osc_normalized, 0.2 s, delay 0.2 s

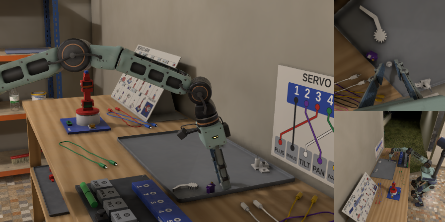R 724 -302 28, 27 -8 -96, 27 96 0, 35. Base. Camera 92 -1302 540, 39 88 -25, 91 -40 1

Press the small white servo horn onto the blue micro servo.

[0.000, 0.000, 0.000, 0.000, 0.000, 0.000, 1.00, 0.000, 0.000, 0.000]
